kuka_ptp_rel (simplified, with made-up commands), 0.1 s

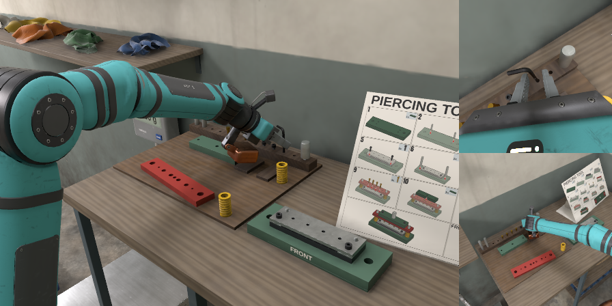R joints 4 14 99 -50 36 -109, 900 -163 66, 57 -49 -66, -66 -75 0, 28. Base. Camera -111 -486 572, 81 39 -45, 40 -91 -6

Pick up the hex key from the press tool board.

GRIP(27.9)
